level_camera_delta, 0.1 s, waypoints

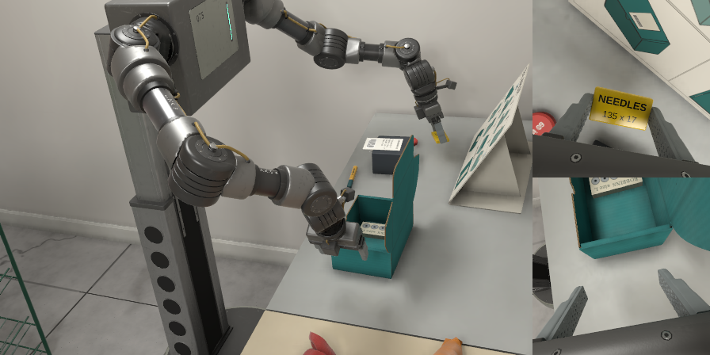R 68 908 1213, 20 87 46, 92 0 -39, 90. L 426 947 1816, 29 96 -4, 1 -5 -100, 69. Base. Camera 1031, -6 49 87, 99 12 0

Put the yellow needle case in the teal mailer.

R500500500499501501500 L476494466496506496496 B500500501
